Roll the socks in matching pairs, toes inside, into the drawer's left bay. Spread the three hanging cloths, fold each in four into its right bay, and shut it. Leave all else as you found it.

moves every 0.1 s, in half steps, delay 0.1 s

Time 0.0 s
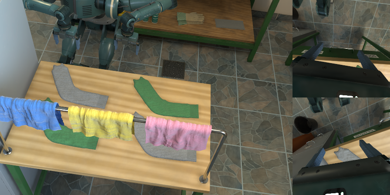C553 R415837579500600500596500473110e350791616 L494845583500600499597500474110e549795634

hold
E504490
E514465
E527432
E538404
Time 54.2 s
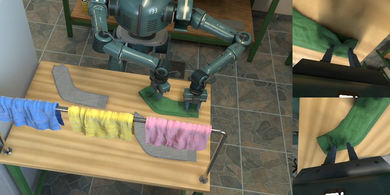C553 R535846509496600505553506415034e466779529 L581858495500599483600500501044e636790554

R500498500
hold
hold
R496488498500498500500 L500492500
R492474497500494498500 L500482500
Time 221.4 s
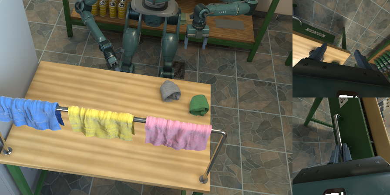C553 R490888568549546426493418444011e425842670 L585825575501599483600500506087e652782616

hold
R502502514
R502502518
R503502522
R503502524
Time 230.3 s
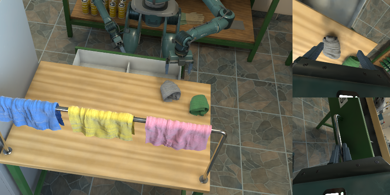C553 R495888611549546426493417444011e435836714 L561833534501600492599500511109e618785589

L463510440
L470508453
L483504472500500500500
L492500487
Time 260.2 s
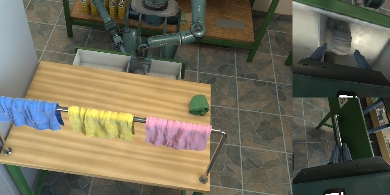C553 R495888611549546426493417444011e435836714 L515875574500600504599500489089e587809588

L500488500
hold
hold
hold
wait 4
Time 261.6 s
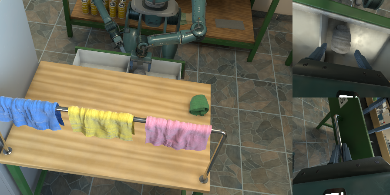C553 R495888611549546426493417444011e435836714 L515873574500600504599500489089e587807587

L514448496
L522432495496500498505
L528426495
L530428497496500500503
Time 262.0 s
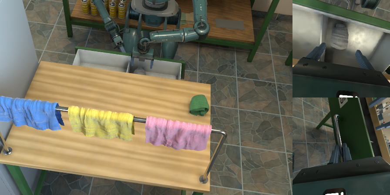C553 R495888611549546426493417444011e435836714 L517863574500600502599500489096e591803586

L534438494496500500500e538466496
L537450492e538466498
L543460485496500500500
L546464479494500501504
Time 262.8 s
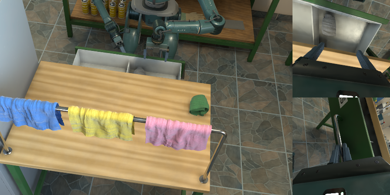C553 R495888611549546426493417444011e435836714 L535843567500600495599499489103e608791586

L566478446494500501500
L564478442494500501500
L564480442494500501500
L564486442494500501504
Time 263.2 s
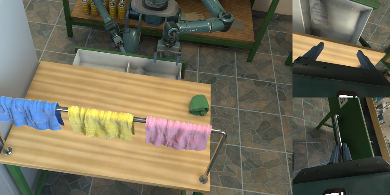C553 R495888611549546426493417444011e435836714 L549838555499600490599500489106e619789589

L564490442494500501500e532490514
L558494443494500499500e523490511
L554498443492500499500e517492508
L552500444492500501500
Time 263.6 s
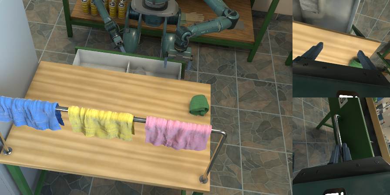C553 R495888611549546426493417444011e435836714 L562835543499599487599500488110e625787592

L552500442492498501500
L549500440492498501500
L547502440492500501500
L547502438492500501500
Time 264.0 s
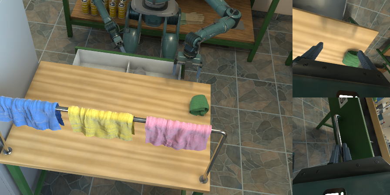C553 R495888611549546426493417444011e435836714 L573835531498598481599500489110e628787594

L547502436492500501500
L545504434492500501500
L543506435492500501500
L537506439492500499500
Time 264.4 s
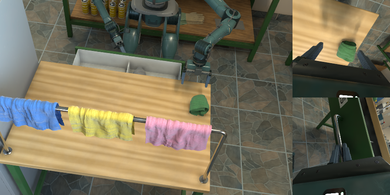C553 R495888611549546426493417444011e435836714 L584836518497597476599500489110e626788593

L529506452
L519504470496500500500
L509502487
hold
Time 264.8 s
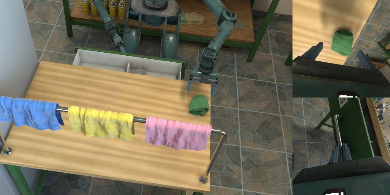C553 R495888611549546426493417444011e435836714 L590838508497596473599500489110e622788591

L500498500
hold
L500500500
L500504496
L499512492500498500500
L501522488
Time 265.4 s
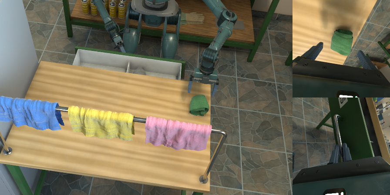C553 R495888611549546426493417444011e435836714 L590838507497596472599500489110e622789591

L500532484500496500500
L500538482
L500540484500496498500
L498540486e475510491
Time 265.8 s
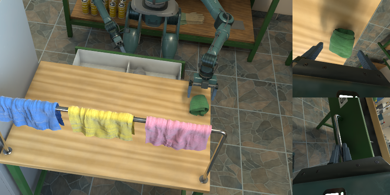C553 R495888611549546426493417444011e435836714 L591844504498596473600500491110e618791589

L499542488
L499542488
L499540490
L499530494
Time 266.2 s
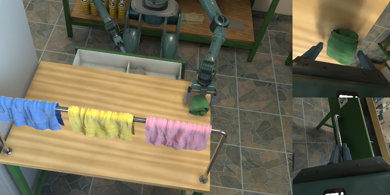C553 R495888611549546426493417444011e435836714 L590853501499596473600499492110e612794588

L500518498
L500508498
hold
hold
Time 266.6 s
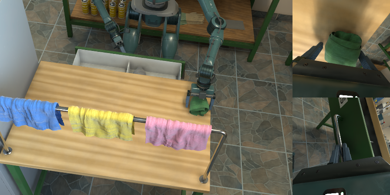C553 R495888611549546426493417444011e435836714 L590858500499596473600499492110e609796587

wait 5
L500498500
hold
hold
hold
L500500500500500502490
hold
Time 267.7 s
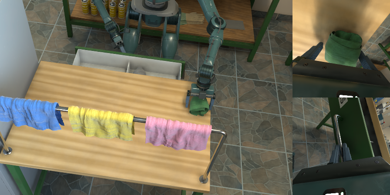C553 R495888611549546426493417444011e435836714 L590858500499596472600499492110e609796587

L500500502500500500500
hold
L500500500500500500489
hold
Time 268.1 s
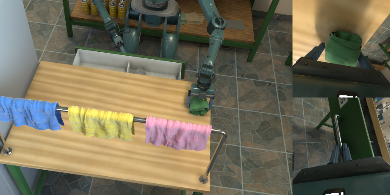C553 R495888611549546426493417444011e435836714 L590858500498596473600500492096e610796587

L500498500
hold
L500498500500500500490
hold
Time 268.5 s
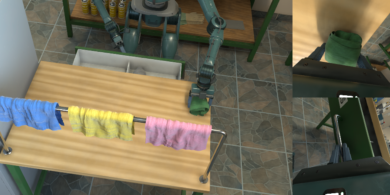C553 R495888611549546426493417444011e435836714 L590858500498596473600500492085e609796587

hold
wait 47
L500500502500500500490
hold
hold
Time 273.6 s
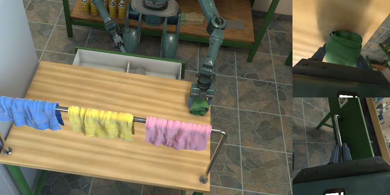C553 R495888611549546426493417444011e435836714 L590858500498596473600500492076e609796587

L500500500500500500497
hold
hold
L500500500500500498490
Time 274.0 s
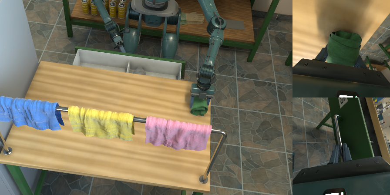C553 R495888611549546426493417444011e435836714 L590858500498596473600500492066e609796587

L500500500500500498490
hold
hold
L500498500500500500490
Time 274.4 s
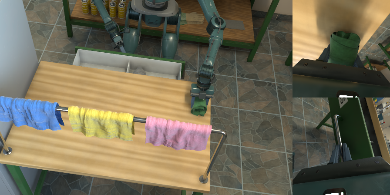C553 R495888611549546426493417444011e435836714 L590858500499596473600499492056e609796587

hold
hold
hold
L500500500500500500490
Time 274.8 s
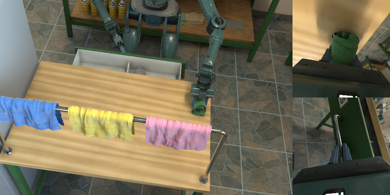C553 R495888611549546426493417444011e435836714 L590858500499596473600499492046e609796587

hold
hold
hold
L500500500500500500490
hold
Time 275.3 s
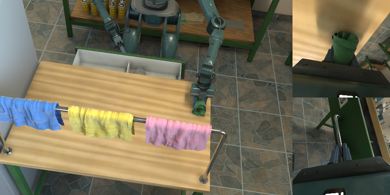C553 R495888611549546426493417444011e435836714 L590858500498596473600499492036e609796587

hold
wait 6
L500502502
hold
L500504500
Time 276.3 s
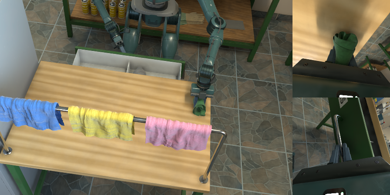C553 R495888611549546426493417444011e435836714 L590858500498596473600499492027e609796587

hold
hold
hold
L500494502
L500486504
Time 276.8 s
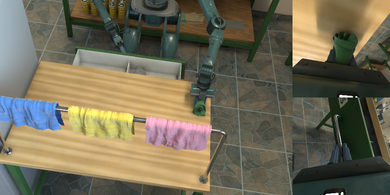C553 R495888611549546426493417444011e435836714 L590858500498596473600499492027e609796587

L499474508502500500500
L499462510504500500497
L499454510504500502496
L499452512504500502500
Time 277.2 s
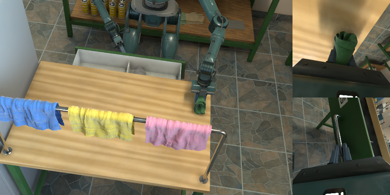C553 R495888611549546426493417444011e435836714 L590852501499597474600499492023e611794587

L499462510504500500503
L498482504
L498494500
L500500500500500500497
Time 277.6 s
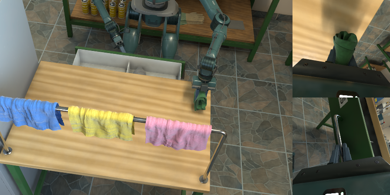C553 R495888611549546426493417444011e435836714 L590846503498597476600500492027e613791587

R500500500500500500500 L500500500
hold
hold
hold
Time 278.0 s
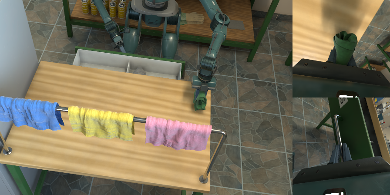C553 R495887611549546426493417444011e435836714 L590846503498597476600500492024e613791587

hold
L500500500500500500503
hold
hold
L500500500500500500497
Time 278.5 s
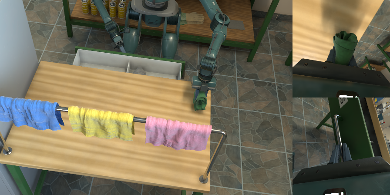C553 R495887611549546426493417444011e435836714 L590846503498597476600500492027e613791587

hold
hold
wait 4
L497492508
L496482517502500500500
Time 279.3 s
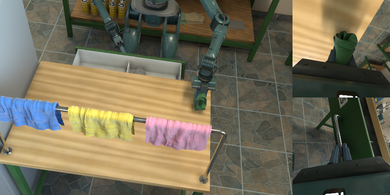C553 R495887611549546426493417444011e435836714 L590846503498597476600500492025e613791587

L491466527
L484456538502500500500
L481458548504500500500
L480468551
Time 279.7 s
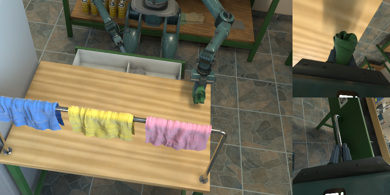C553 R495887611549546426493417444011e435836714 L587838509499597477600500492025e619789589

L476484553506500499500
L472496556506502499500
L466502558508502501500
L465502560508502501500e517498510
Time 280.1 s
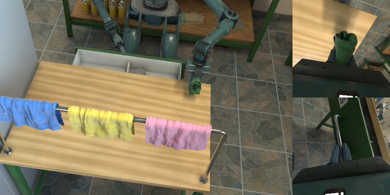C553 R495887611549546426493417444011e435836714 L582835521499598481600499492025e625788592

L459500563506502499500
L459500563506500499500
L457502563506502499500
L459500563506502499500
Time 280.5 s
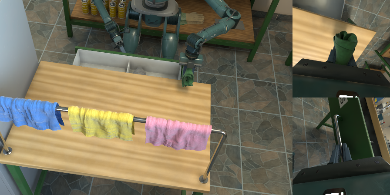C553 R495887611549546426493417444011e435836714 L573835534499599485600500491025e627788594

L459500563506502499500
L461500561508502499500
L462500559508502501500
L466500558508502501500e498498498
